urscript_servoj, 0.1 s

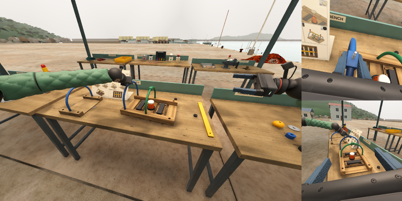R joints -7 63 37 125 -54 52 -49, 581 -457 353, 57 82 -7, 80 -53 26, 110. L joints 101 42 -100 102 -126 45 57, 946 102 225, 76 -32 -56, -38 -93 1, 23. Torso joints 530. Base. Head -4 31. Camera 150 -9 532, 85 -6 -52, -7 -100 0
servoj([-0.1285, 1.0984, 0.6514, 2.1812, -0.9413, 0.9155, -0.8638]) # right
rq_move(0) # right
servoj([1.7645, 0.7344, -1.7379, 1.7788, -2.2035, 0.7915, 0.9918]) # left
rq_move(201) # left
set_torso([0.530])
set_base([0.000, 0.000, 0.0000])
set_head([-0.0730, 0.5386])

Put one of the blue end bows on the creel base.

servoj([1.7605, 0.7346, -1.7382, 1.7793, -2.2092, 0.7910, 0.9944]) # left
rq_move(252) # left
set_base([0.000, 0.000, 0.0004])
set_head([-0.0707, 0.5383])
